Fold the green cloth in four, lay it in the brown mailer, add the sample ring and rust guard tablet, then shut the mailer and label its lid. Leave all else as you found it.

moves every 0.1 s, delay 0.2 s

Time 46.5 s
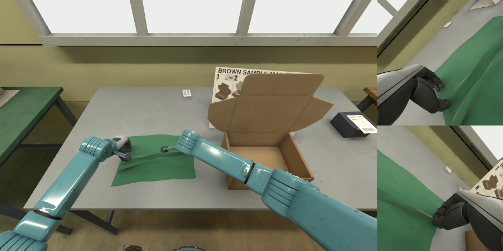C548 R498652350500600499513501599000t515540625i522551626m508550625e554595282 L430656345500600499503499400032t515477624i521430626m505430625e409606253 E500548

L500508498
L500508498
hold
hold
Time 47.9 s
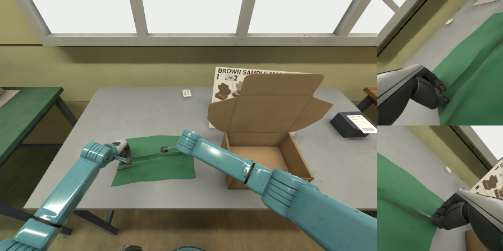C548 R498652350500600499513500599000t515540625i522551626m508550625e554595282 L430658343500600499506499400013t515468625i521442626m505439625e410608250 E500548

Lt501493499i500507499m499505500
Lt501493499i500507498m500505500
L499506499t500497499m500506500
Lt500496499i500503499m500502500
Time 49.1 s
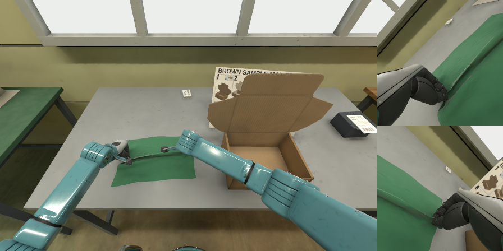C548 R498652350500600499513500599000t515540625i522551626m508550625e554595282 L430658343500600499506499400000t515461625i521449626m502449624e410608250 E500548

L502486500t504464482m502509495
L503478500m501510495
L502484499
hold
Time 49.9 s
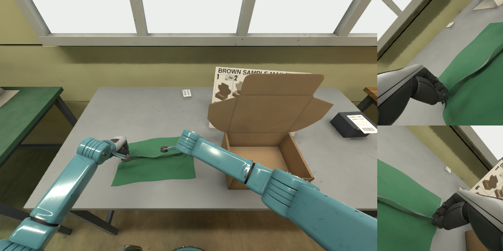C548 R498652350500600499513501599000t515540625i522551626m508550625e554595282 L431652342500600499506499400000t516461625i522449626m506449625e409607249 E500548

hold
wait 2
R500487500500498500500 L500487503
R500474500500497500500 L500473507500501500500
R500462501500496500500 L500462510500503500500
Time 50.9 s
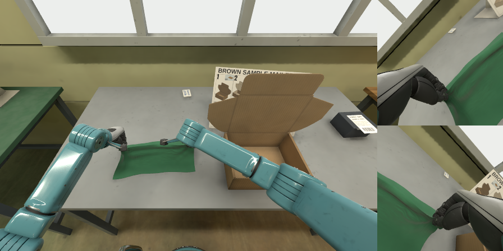C548 R498638350500600500508500600000t515540625i522551626m508550625e558593284 L431638346500600500503500400000t516461625i522449626m506449625e407604255 E500548

R500485488500497499500 L500485495
R500504482499498499500 L500503486
R499517479 L500517480
R499525477 L500525477499500500500
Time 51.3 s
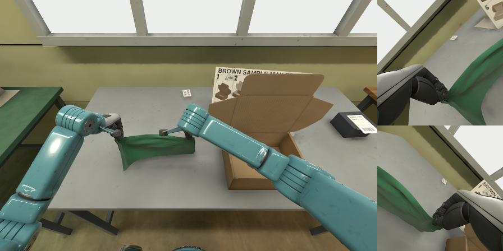C548 R498625348500600500502500600000t515540625i522551626m508550625e561590287 L431625347500600500500500400000t516461625i522449626m506449625e405601260 E500548

R500527476499500500500 L500527476
R500529475498500500500 L500528476498500500500
R500529475497500500500 L500529475497500500500
R500529475497500500500e505511486 L500530475497500500500
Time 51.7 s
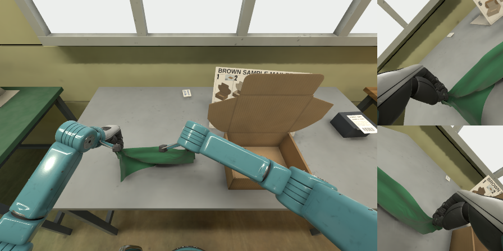C548 R498634338501600499501501600000t515540625i522551626m508550625e563595282 L431634339500600499500499400000t516461625i522449626m506449625e403604250 E500548

R500529476e505510486 L500530475498500500500
R500530476498500500500e504510485 L500530476498500500500
R500529476497500500500 L500528476498500500500
R500523480 L500523480498500500500
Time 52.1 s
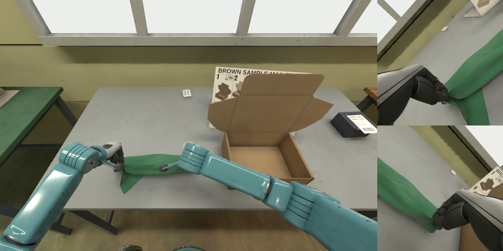C548 R498646328501600496501504600000t515540625i522551626m508550625e565600275 L431646328500600495500495400000t516461625i522449626m506449625e403606239 E500548

R500517486 L500517486
R500509493499500500500 L500510493499500500500
L500504497
R500501500
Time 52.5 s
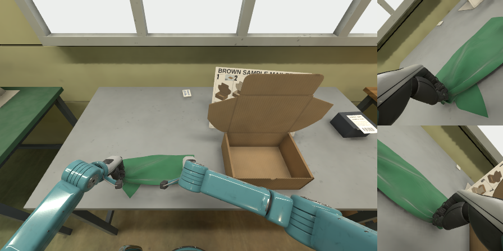C548 R498656320501600493501507600000t515540625i522551626m508550625e566604270 L430656320500600493500493400000t516461625i522449626m506449625e403607232 E500548

hold
hold
R500487504501500500500 L500488505501500500500
R500473510502500500500 L500474510
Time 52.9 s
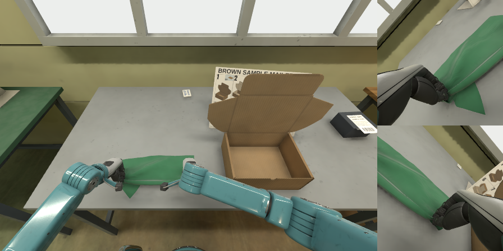C548 R498657319500600492501508600000t515540625i522550626m508550625e565604269 L430657319500600493500493400000t516461625i522449626m506449625e403607231 E500548

R500462515502500500500 L500462515502500500500
R500457517503500500500e500488518 L500457517503500500500
R499455517503500500500e499486520 L500454518503500500500
R500456519503500500500 L500455519503500500500
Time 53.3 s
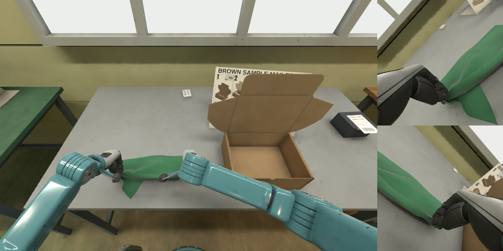C548 R498645323500600495501505600000t515540625i522550626m508550625e566602272 L431645324500600495500495400000t516461625i522449626m506449625e402606235 E500548

R500459523502500500500 L500459523
R500464527502500500500 L500464527502500500500
R500471531 L500471531
R500477534 L501477534
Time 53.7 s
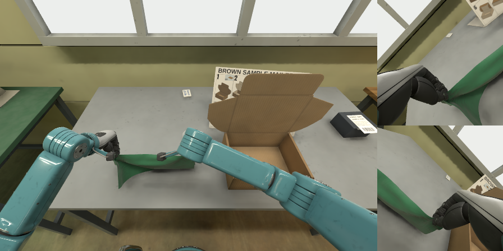C548 R498627332500600499501501600000t515540625i522550626m508550625e565596280 L430627332500600499500499400000t516461625i522449626m506449625e400604245 E500548

R500482536 L501482536
R501485536 L500485536
R500488529 L500489529
R500491521e496487510 L500492521
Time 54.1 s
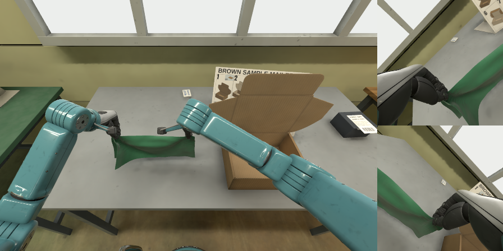C548 R498618346500600499501501600000t515540625i522550626m508550625e561589287 L431618346500600499500499400000t516461625i522449626m506449625e403600260 E500548

R500496511 L500495511
hold
hold
L500500500
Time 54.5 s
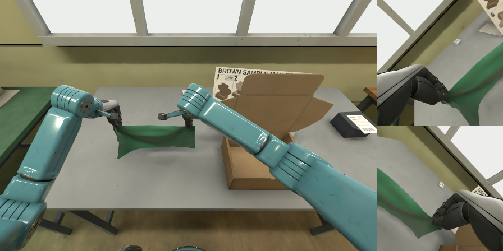C548 R498615354500600499501501600000t515540625i522550626m508550625e559584292 L431615354500600499500499400000t516461625i522449626m506449625e406597269 E500548

R500500500
hold
hold
hold
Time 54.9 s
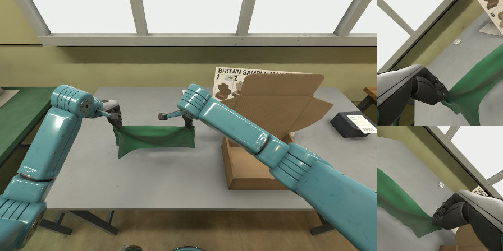C548 R498615354500600500501500600000t515540625i522550626m508550625e559584292 L431615354500600500500500400000t516461625i522449626m506449625e406597269 E500548

hold
hold
hold
R501500500 L499500500
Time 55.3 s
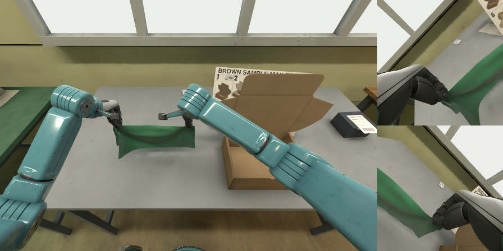C548 R498615354500600500501500600000t515540625i522550626m508550625e559584292 L431615354500600500500500400000t516461625i522449626m506449625e406597269 E500548

R502500500 L498500500
R503500500 L497500500
L497500500
R502500500 L497500500
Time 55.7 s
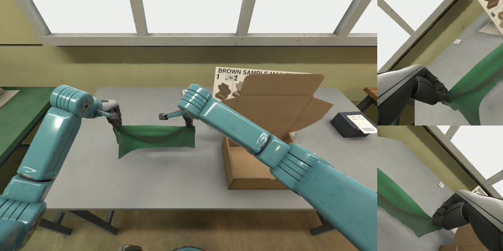C548 R498615354500600500501500600000t515540625i522550626m508550625e559584292 L430615354500600500500500400000t516461625i522449626m506449625e406597269 E500548

R503500500
R503500500 L498500500
R503500500 L498500500
hold
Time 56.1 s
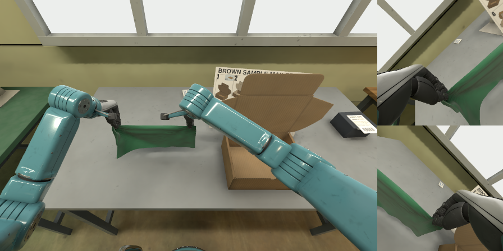C548 R499615354500600500501500600000t515540625i522550626m508550625e560585292 L429615354500600500500500400000t516461625i522449626m506449625e405597269 E500548

hold
L499500500
hold
hold
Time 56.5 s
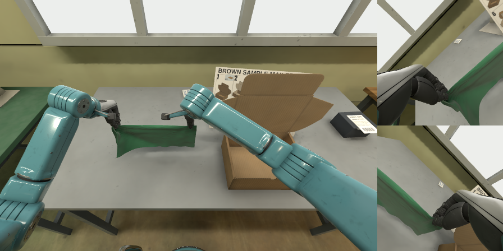C548 R500615354500600500501500600000t515540625i522550626m508550625e560585291 L429615354500600500500500400000t516461625i522449626m506449625e405597269 E500548

hold
hold
hold
R500502486 L499501486
